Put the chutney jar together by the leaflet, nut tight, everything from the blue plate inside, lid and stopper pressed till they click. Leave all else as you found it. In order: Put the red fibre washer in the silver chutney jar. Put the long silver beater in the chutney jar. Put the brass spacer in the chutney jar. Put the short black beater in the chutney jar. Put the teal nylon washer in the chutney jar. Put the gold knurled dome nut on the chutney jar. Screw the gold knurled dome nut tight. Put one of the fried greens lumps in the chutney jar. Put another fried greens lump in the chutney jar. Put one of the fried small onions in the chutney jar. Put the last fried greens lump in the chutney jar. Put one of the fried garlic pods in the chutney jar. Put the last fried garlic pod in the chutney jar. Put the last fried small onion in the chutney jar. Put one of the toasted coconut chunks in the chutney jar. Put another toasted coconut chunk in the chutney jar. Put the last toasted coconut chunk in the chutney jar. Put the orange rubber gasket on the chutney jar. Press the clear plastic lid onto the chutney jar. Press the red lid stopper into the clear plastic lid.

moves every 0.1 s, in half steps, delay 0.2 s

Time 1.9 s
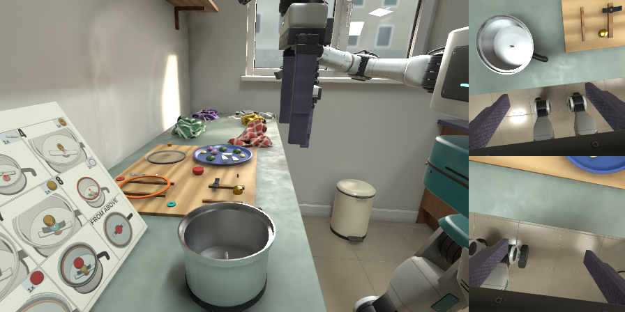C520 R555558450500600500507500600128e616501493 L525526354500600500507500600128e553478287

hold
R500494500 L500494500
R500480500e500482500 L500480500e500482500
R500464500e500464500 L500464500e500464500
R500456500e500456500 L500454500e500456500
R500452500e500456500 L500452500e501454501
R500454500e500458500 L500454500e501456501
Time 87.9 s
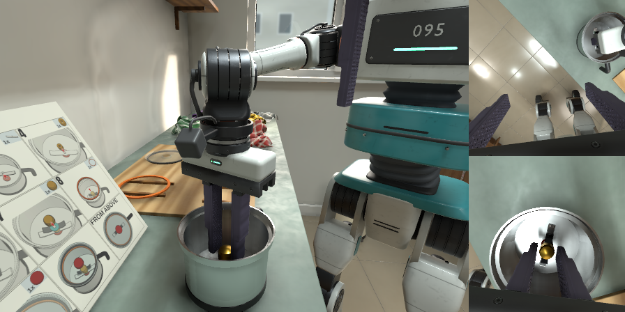C520 R500571332500600500411500545032e494504407 L548511315500600500425500566128e618463296

R500500500500390500500
R500500500500390500500
R500500500500392500500e497486500
R500500500500392500500
R499500501500390500500
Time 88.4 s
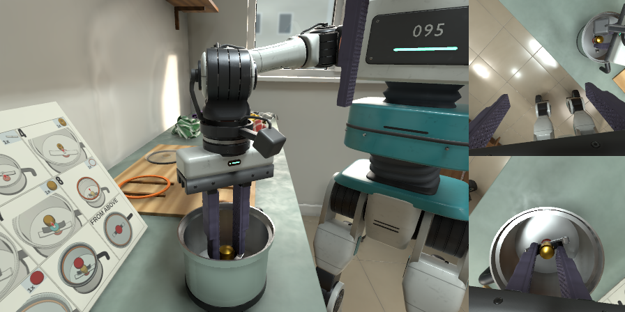C520 R500571332500600500416500445032e494502407 L548511315500600500425500566128e618463296

R500500500500390500500
R500500500500392500500
R500500500500392500500
R500500500500390500500e499488499
R500500500500390500500
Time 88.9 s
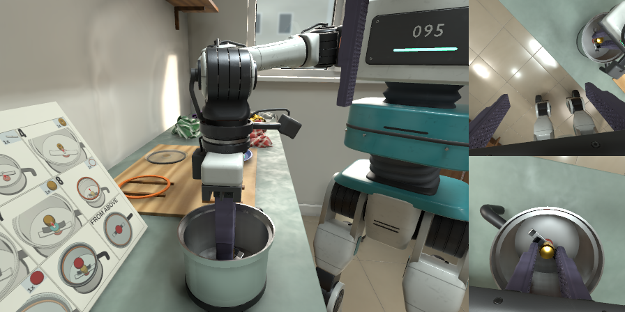C520 R500571332500600500505500400032e494501406 L548511315500600500425500566128e618463296

R500498500500390500500
R500500500500398500500
R500500500499438499500
R500500500499480499500
hold
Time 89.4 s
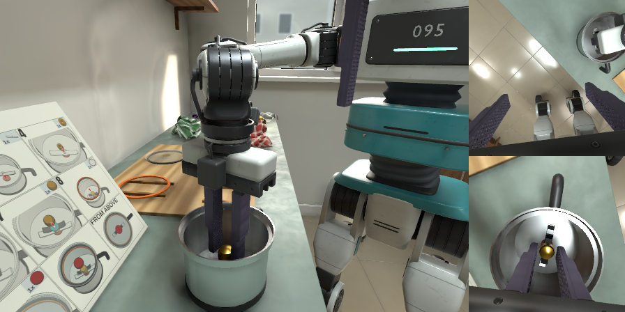C520 R500571332500600500588500452032e493499406 L548511315500600500425500566128e618463296

R500500500500500500468
hold
hold
hold
hold
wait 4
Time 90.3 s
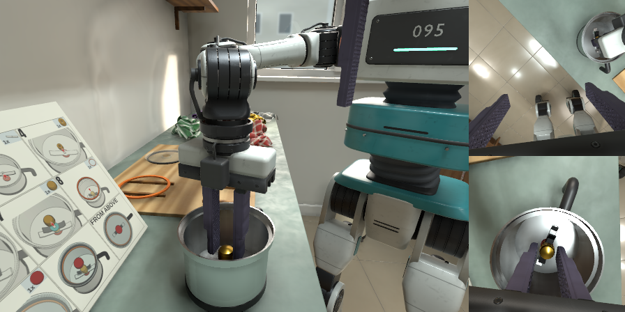C520 R500571332500600500592500461024e493499407 L548511315500600500425500566128e618463296

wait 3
R500500500500546500500
R500502500500592500500e500502500
R500502500500608500500
R500502500500610500500
R500502500500610500500e501502496
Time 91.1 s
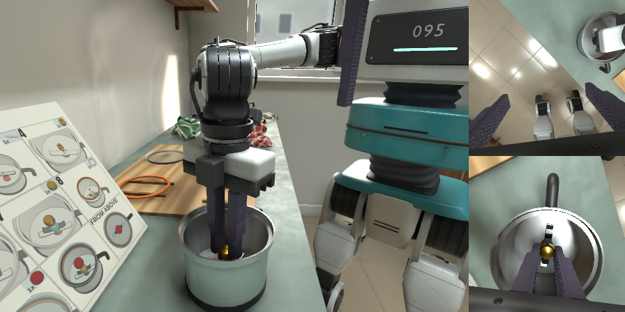C520 R500571332500600500573500432023e493499407 L548511315500600500425500566128e618463296

R500502500500610500500
R500502500500610500500
R499502501500608500500
R499502501500608500500
R500502500500610500500e501502496
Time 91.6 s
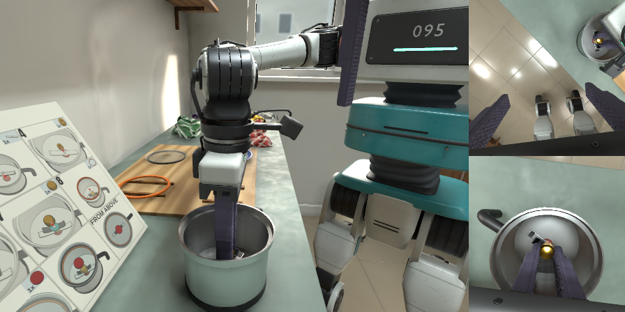C520 R500571332500600500477500403023e494501407 L548511315500600500425500566128e618463296

R500502500500610500500
R500502500500610500500
R499502501500610500500
R499502501500608500500e501506499
R500502500500608500500
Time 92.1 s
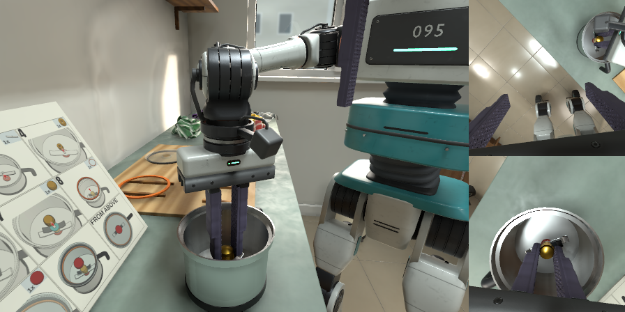C520 R500571332500600500404500471023e494503407 L548511315500600500425500566128e618463296

R500502500500610500500
R500502500500610500500
R500502500500610500500e501504499
R500502500500610500500
R500502500500608500500
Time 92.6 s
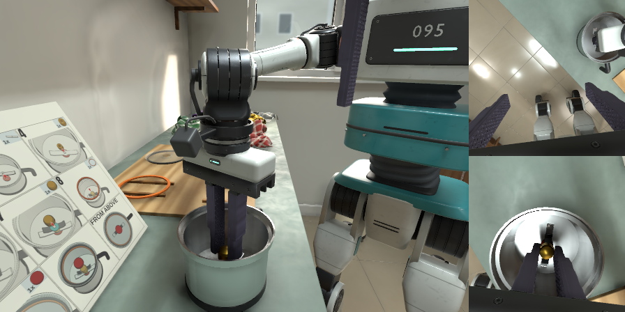C520 R500571332500600500427500568023e495505407 L548511315500600500425500566128e618463296

R500502500500608500500
R500502500500610500500e501508501
R500502500500610500500
R500502500500610500500
R500502500500610500500
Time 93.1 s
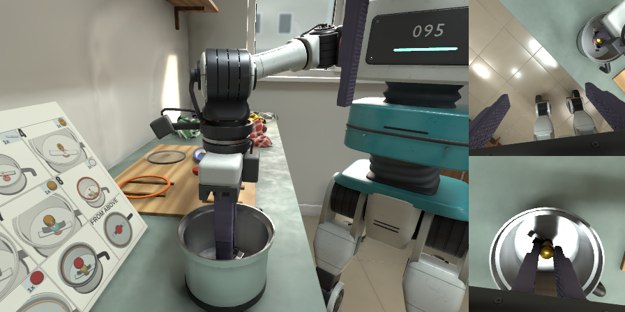C520 R500571332500600500522500598023e495507407 L548511315500600500425500566128e618463296

R500502500500602500510e503508500
R500502500500562500509
R500502500500520500500
hold
R500502500500500500500
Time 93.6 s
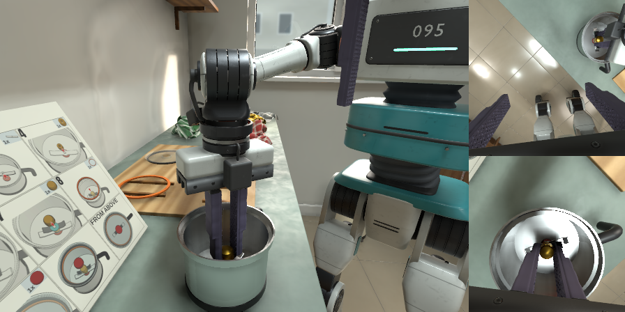C520 R500571332500600500590500544023e496510407 L548511315500600500425500566128e618463296

hold
hold
hold
R500498500500454500500
R500498500500406500500
R500500500500392500500
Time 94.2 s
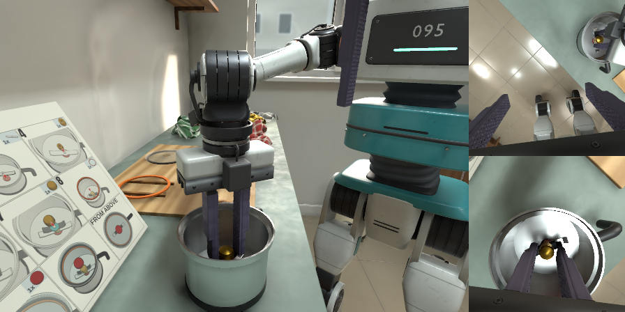C520 R500571332500600500589500547032e496510407 L548511315500600500425500566128e618463296

R500500500500392500500e496486499
R500500500500390500500
R500500500500390500500
R500500500500390500500
R500500500500390500500e496486502
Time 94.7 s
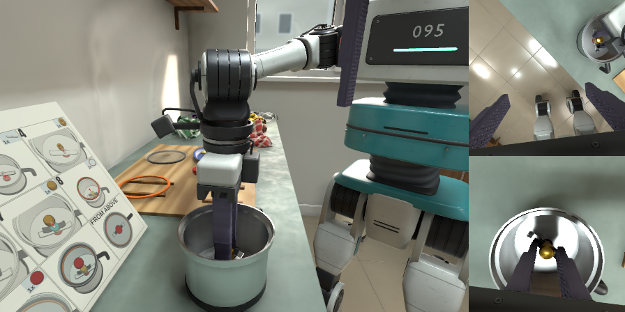C520 R500571332500600500505500600032e495507407 L548511315500600500425500566128e618463296

R500500500500392500500
R500498500500392500500
R500500500500390500500
R500500500500390500500
R499500501501392501500e497484500
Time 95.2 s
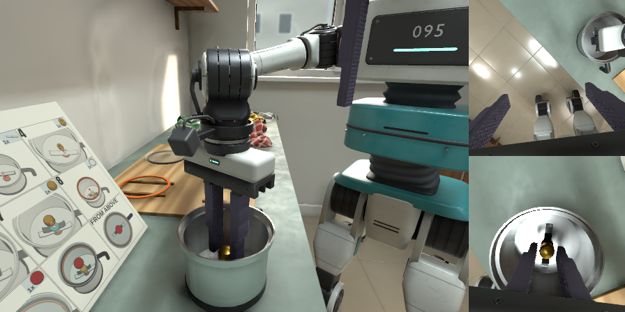C520 R500571332500600500416500555032e494505407 L548511315500600500425500566128e618463296

R500500500501392501500
R499500499500390500500
R500500500501390499500
R500498500500392500500
R501500499500390500500
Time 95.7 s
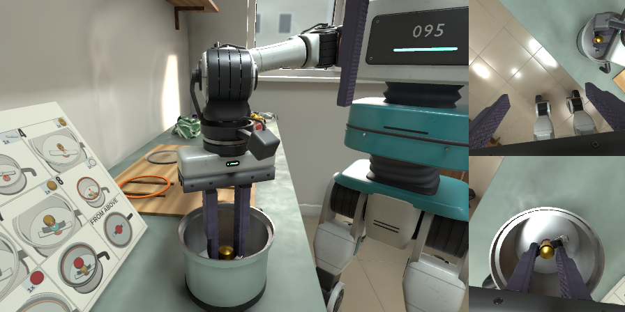C520 R499571332500600500411500455032e494502407 L548511315500600500425500566128e618463296

R500500500500390500500e499490499
R500500500500392500500
R499500501500392500500
R500500500500390500500
R500500500499390499500e497488500
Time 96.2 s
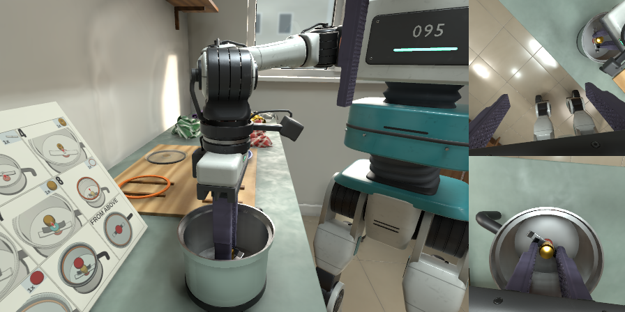C520 R500571332500600500494500400032e494500406 L548511315500600500425500566128e618463296

R500500500499390499500
R500498500500392500500
R500500500500398500500
R500500500500436500500
hold
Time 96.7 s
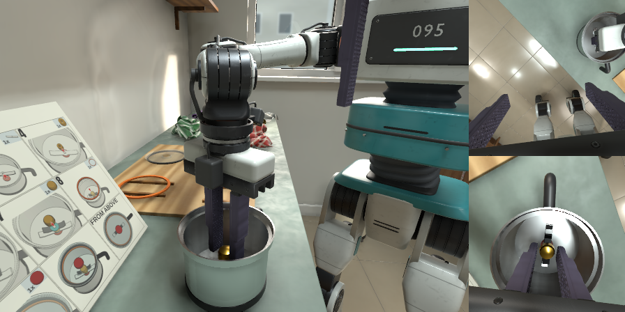C520 R500571332500600500583500444032e493499406 L548511315500600500425500566128e618463296

R500500500500498500500
R500500500500500500468
hold
hold
hold
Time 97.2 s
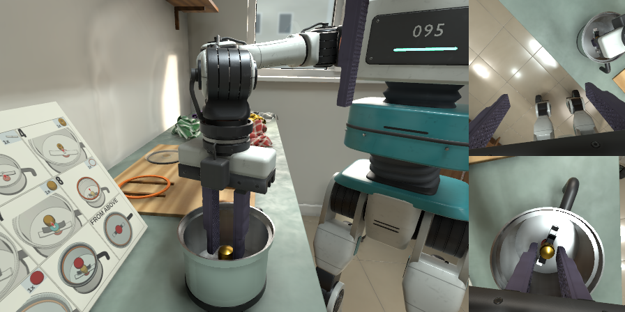C520 R500571332500600500592500461030e493499407 L548511315500600500425500566128e618463296

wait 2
R500500500500548500500
R500500500500594500500e500500500
R500500500500608500500
R500500500500608500500
R500500500500608500500
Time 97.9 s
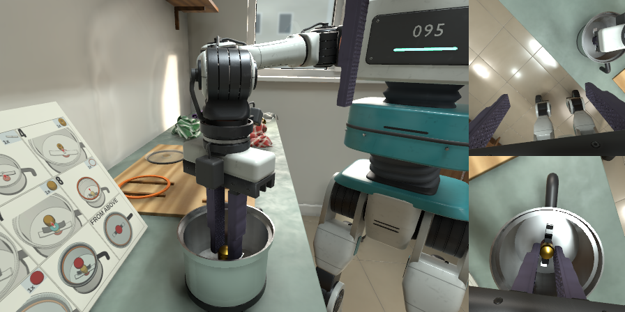C520 R500571332500600500573500432023e493499407 L548511315500600500425500566128e618463296

R500500500500610500500e500502500
R500500500500610500500
R500500500500610500500
R500500500500610500500
R500500500500608500500e501506499
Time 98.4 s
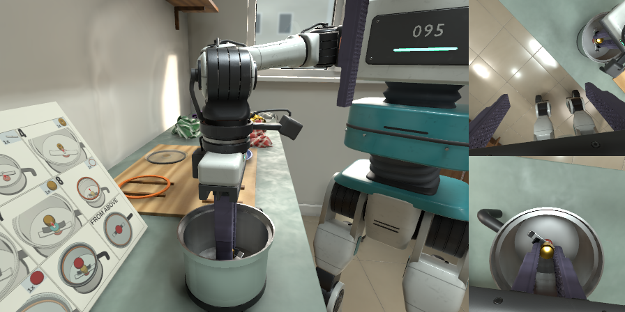C520 R500571332500600500478500403023e494500407 L548511315500600500425500566128e618463296

R500500500500608500500
R500500500500610500500
R500500500500610500500e501502496
R500502500500610500500
R500502500500610500500
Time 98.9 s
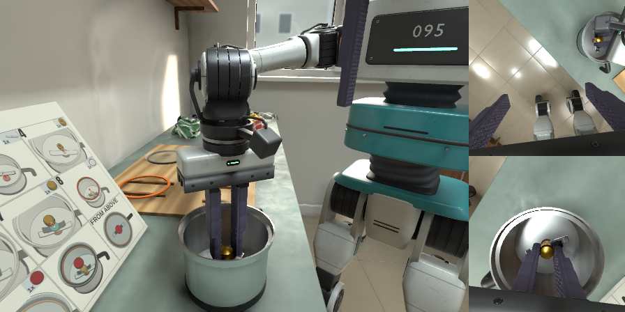C520 R500571332500600500404500471023e494503407 L548511315500600500425500566128e618463296

R500502500500608500500
R500502500500608500500e501506499
R500502500500610500500
R500502500500610500500
R500502500500610500500
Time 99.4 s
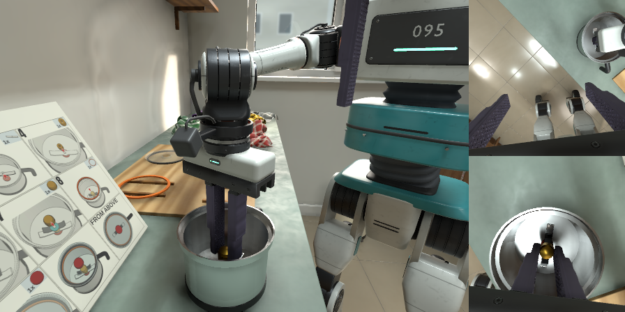C520 R500571332500600500426500568023e494504407 L548511315500600500425500566128e618463296

R500502500500610500500e501504499
R500502500500608500500
R500502500500608500500
R500502500500610500500
R500502500500610500500
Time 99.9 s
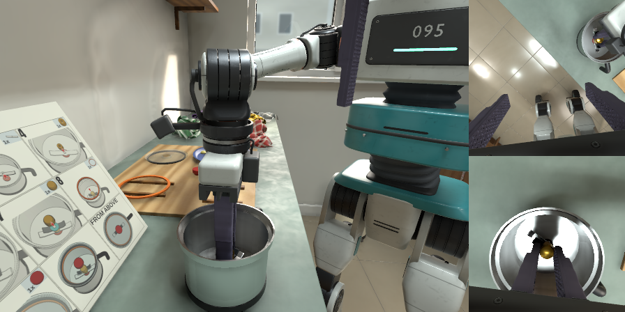C520 R500571332500600500522500598023e495507407 L548511315500600500425500566128e618463296

R500502500500602500510e503508500
R500502500500562500509
R500502500500522500500
hold
hold
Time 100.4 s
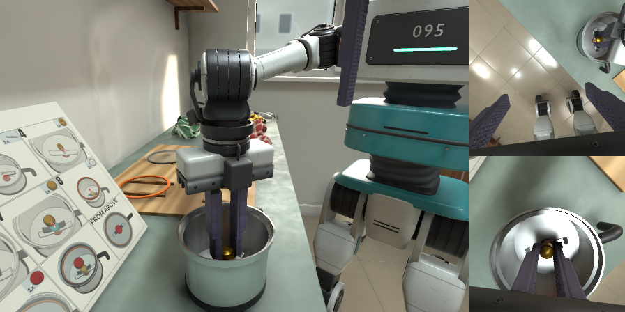C520 R500571332500600500590500544023e496509407 L548511315500600500425500566128e618463296

hold
hold
hold
R500498500500454500500
R500498500500410500500
R500500500500396500500
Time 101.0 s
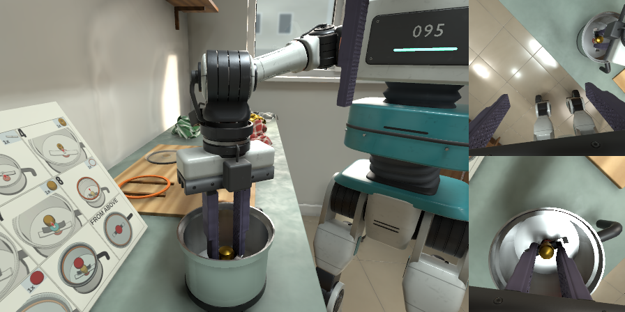C520 R500571332500600500591500542032e496510407 L548511315500600500425500566128e618463296

R500500500500394500500e496486499
R500500500501394499500
R500500500500394500500
R501500499500394500500
R500500500500394500500e496486502
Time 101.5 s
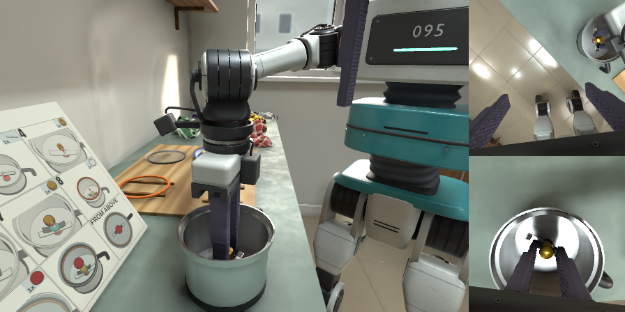C520 R499571332500600500519500598032e495507407 L548511315500600500425500566128e618463296

R500500500501396499500
R500498500500396500500
R500500500500394500500
R499500501500394500500
R500500500500394500500e497488500
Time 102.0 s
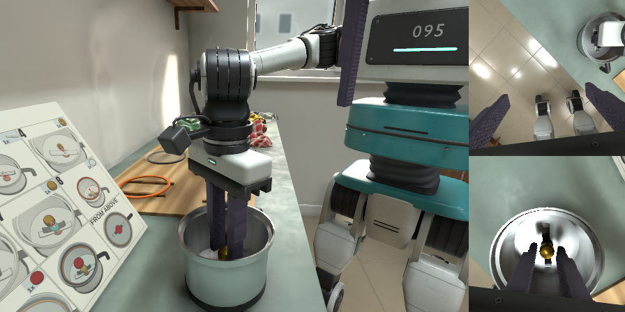C520 R500571332500600500427500568032e494504407 L548511315500600500425500566128e618463296

R500500500500394500500
R500498500500396500500
R500500500500396500500
R500500500500394500500
R500500500500394500500e499488499
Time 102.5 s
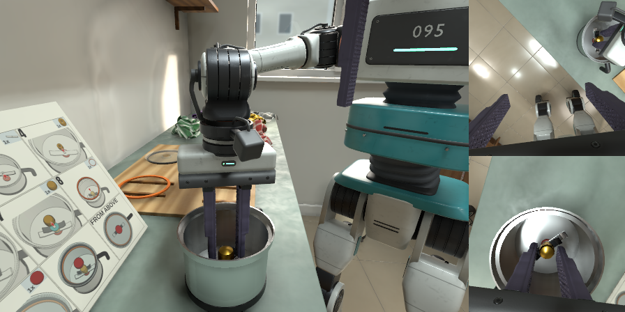C520 R500571332500600500403500474032e494502407 L548511315500600500425500566128e618463296

R500500500500394500500
R499500501500394500500
R500500500500394500500
R500500500500396500500
R500500500500396500500e499490499
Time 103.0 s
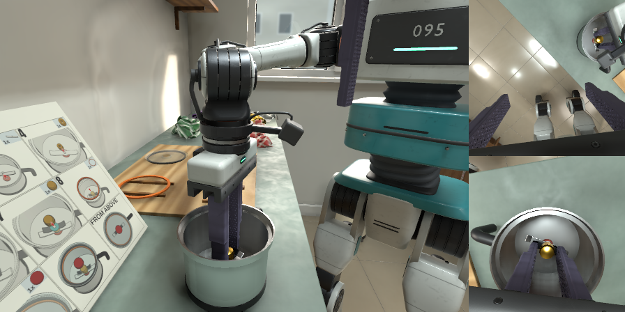C520 R500571332500600500471500404032e494501407 L548511315500600500425500566128e618463296

R500500500500394500500
R500498500499394499500
R500500500500394500500
R500500500500394500500
R500500500500402500500e499490499
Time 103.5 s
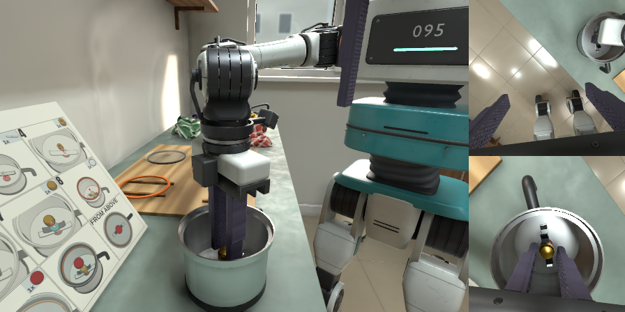C520 R500571332500600500565500424032e493499407 L548511315500600500425500566128e618463296

R500500500500440500500
hold
hold
R499500499500500500468
hold
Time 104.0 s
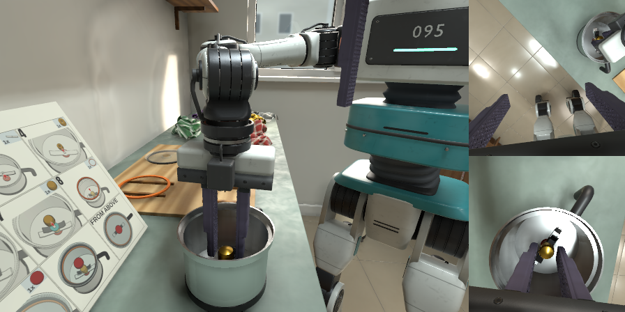C520 R500571332500600500598500482032e493498406 L548511315500600500425500566128e618463296

R500500500
hold
hold
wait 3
R500502500500522500500
R500504500500558500500
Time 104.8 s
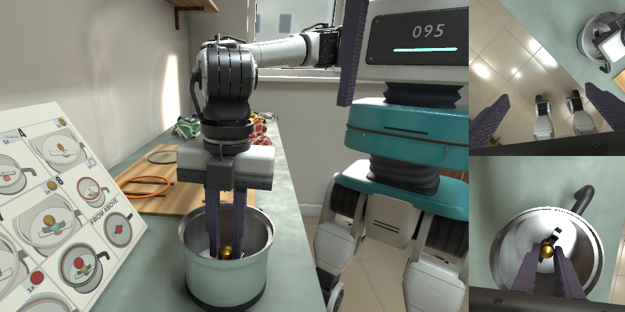C520 R500571332500600500598500482024e493498406 L548511315500600500425500566128e618463296

R500506500500582500500
R500508500500592500500
R500510500500594500500
R500510500500592500500
R500508500500592500500
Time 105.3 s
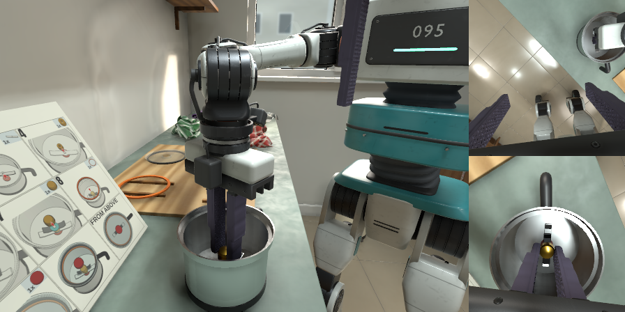C520 R500571332500600500568500426023e494499406 L548511315500600500425500566128e618463296

R500508500500592500500
R500508500500592500500
R500510500500594500500
R500508500500594500500
R500508500500592500500
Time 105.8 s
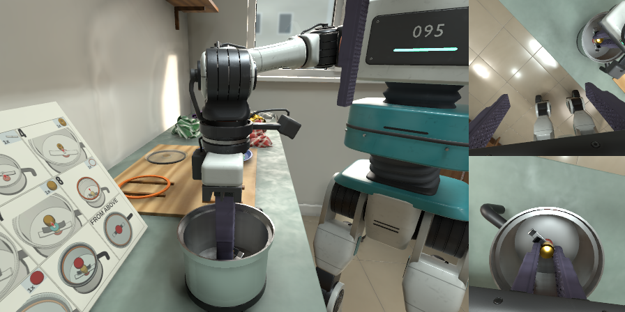C520 R500571332500600500487500401023e494502406 L548511315500600500425500566128e618463296

R500510500500592500500
R500510500500592500500
R500508500500592500500
R500508500500592500500
R500510500500594500500
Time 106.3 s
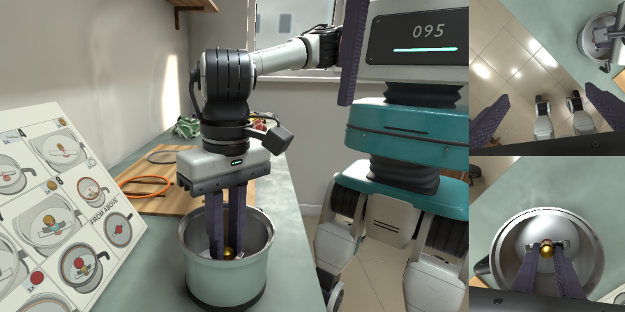C520 R500571332500600500415500447024e494505407 L548511315500600500425500566128e618463296

R500510500500594500500
R500510500500592500500
R500510500500592500500
R500508500501592501500
R500508500501572499500
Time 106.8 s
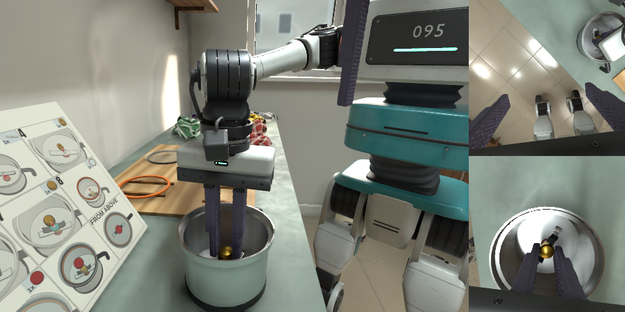C520 R500571332500600500405500531024e495508407 L548511315500600500425500566128e618463296

R500508500500548500500
R500510500500536500500
R500500500500492500500
hold
hold
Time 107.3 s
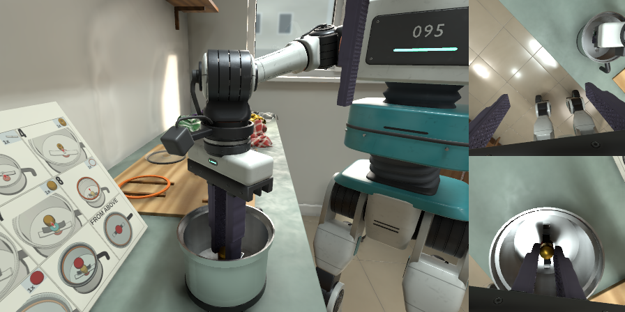C520 R499571332500600500431500573023e496510406 L548511315500600500425500566128e618463296

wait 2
R500502500
R500510500
R500518500
hold
R500518500501508499500
R500516500501540499500
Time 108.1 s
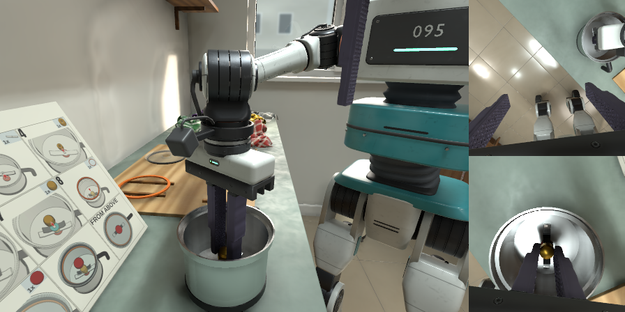C520 R500571332500600500425500567023e496510406 L548511315500600500425500566128e618463296

R500514500500574500500
R500512500500588500500
R500512500499582499500
R500510500499550499500
hold
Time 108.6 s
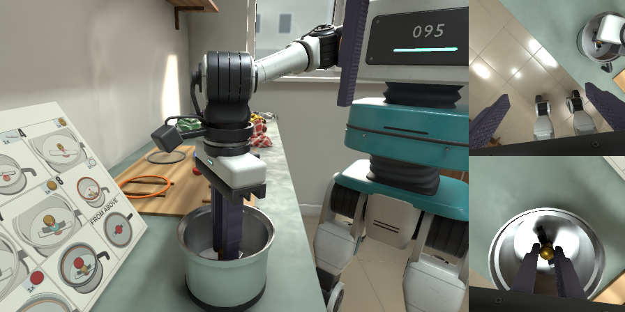C520 R499572332500600500461500592025e497512406 L548511315500600500425500566128e618463296

hold
R500502500500500500500
hold
R503504500501502499500
hold
R503502500
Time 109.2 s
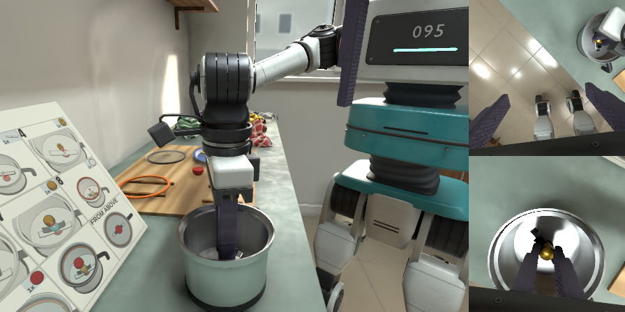C520 R499572332500600500481500598024e497514407 L548511315500600500425500566128e618463296

R503500500
R503500500500502500510
R503498500500500500509
hold
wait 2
R499500499
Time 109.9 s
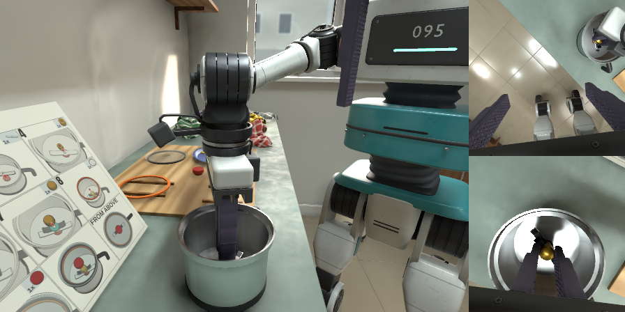C520 R499572332500600500482500598024e497514406 L548511315500600500425500566128e618463296

R497498500
R500486500
R500468500
R499444501
R497428509503500500500
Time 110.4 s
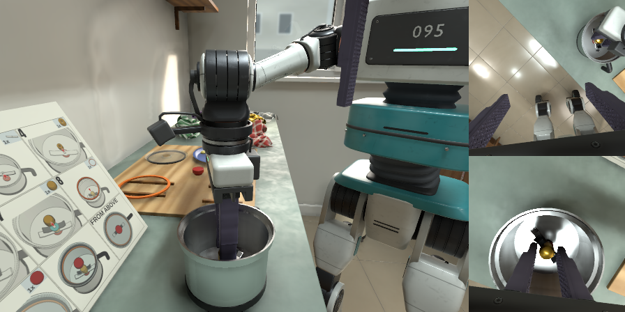C520 R499570332500600500482500598033e497513406 L548511315500600500425500566128e618463296

R495432528503498500500e478454518
R492450555500494500508e464452551
R486476588500490500500e457460588
R484498611501488499500e462480612
R483508621503486497500e473496620
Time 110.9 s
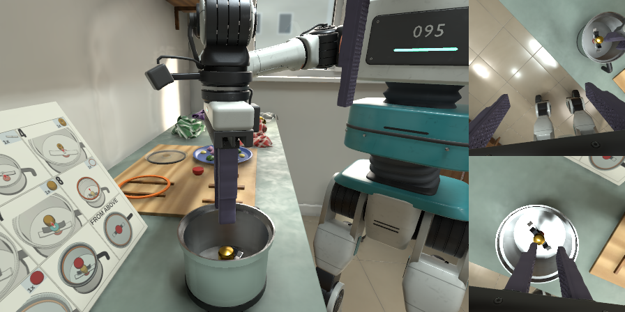C520 R498554338500600500480500598033e492504411 L548511315500600500425500566128e618463296

R485512625503486497500
R485516625501486499500
R483520624501486499500
R483520624501486499500
R483520624501486499500
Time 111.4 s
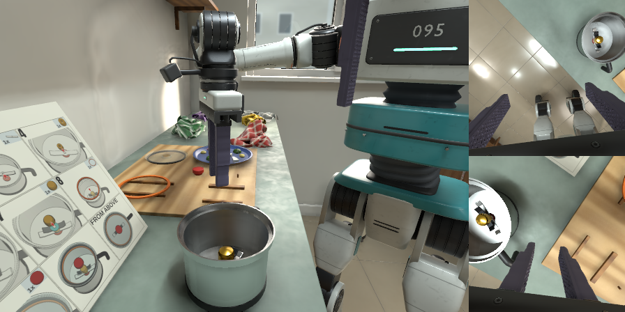C520 R494556370500600500467500594041e486501444 L548511315500600500425500566128e618463296

R483520624501486499500
R485518622501486499500
R483518621503486500500
R483518621503486500500
R482518622501486499500
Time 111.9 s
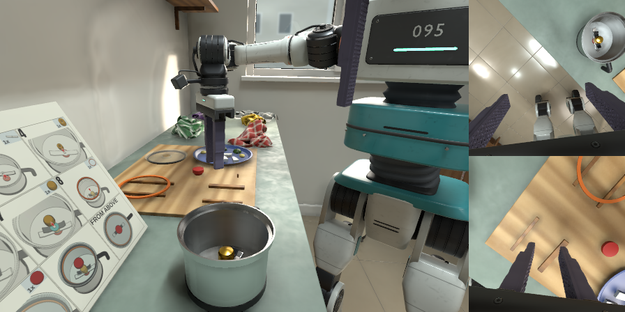C520 R489561404500600500455500589041e496493479 L548511315500600500425500566128e618463296

R482518622500486500500
R485518622500486500500e580446558
R483518621501486499500
R483518615500488500500
R486516607501488501500
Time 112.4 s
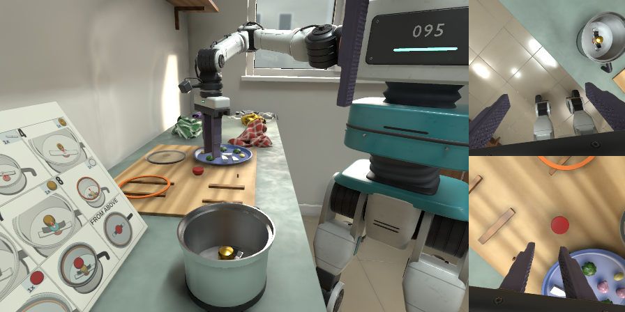C520 R485566438500600500443500582041e517476502 L548511315500600500425500566128e618463296

R490512578501490501500
R493508548501494501500
R495502523
R499500507
hold
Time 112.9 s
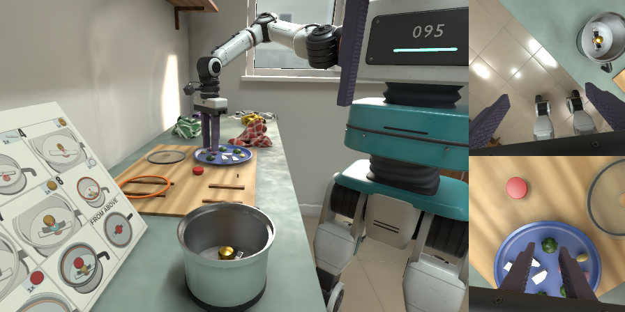C520 R481570462500600500435500576041e530468508 L548511315500600500425500566128e618463296

R500500500
R500502500
R500510500
R500522500500498500500
R499534501
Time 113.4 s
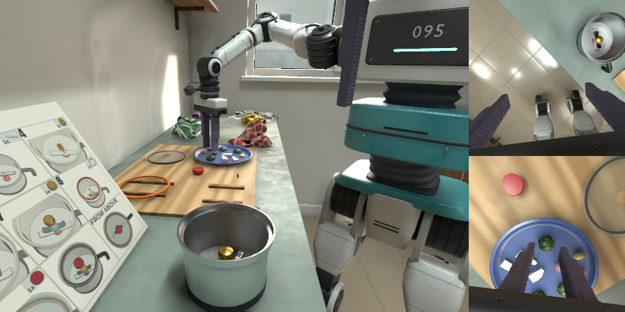C520 R481570463500600501435499576041e531468508 L548511315500600500425500566128e618463296

R499538501499498499497
R500532500
R500522500500500500500
R500512500501500501497
hold
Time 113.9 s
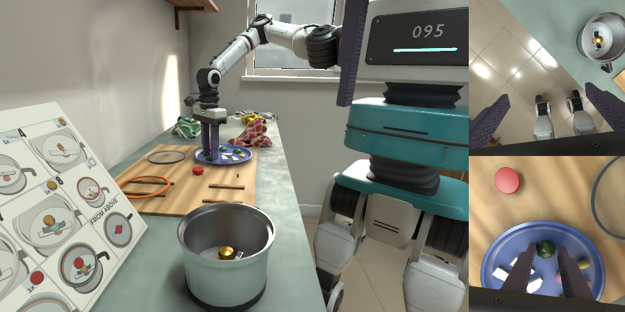C520 R481579463501600500434501575038e527470507 L548511315500600500425500566128e618463296

R500500500500500500497
hold
hold
R499498499500500500497
Re503504503
R500500500
